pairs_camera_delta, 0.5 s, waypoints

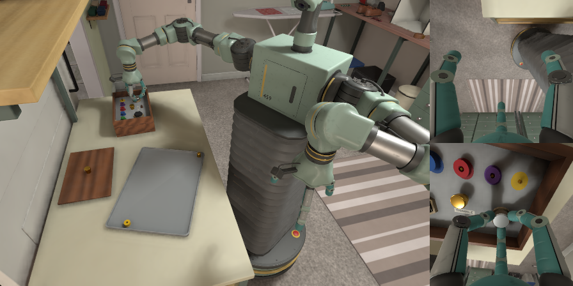R -402 -236 1284, -3 75 66, 3 -66 75, 27, tips 0 -22 146, 18 11 146, -19 11 146. L 219 139 644, -3 75 66, -69 -49 53, 142, tips 0 82 147, 71 -41 147, -71 -41 147. Base. Camera 764, 3 -75 -66

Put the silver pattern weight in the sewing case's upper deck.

R: position x=+1 y=+0 z=+0 grip=+8 thumb thumb_x=+0 thumb_y=-5 thumb_z=+0 index index_x=+4 index_y=+3 index_z=+0 middle middle_x=-4 middle_y=+2 middle_z=+0 | L: position x=+0 y=+0 z=+0 rotation rx=+0.0 ry=-0.1 rz=+0.1 | base forward=+0 left=+0 turn_left=+0.0
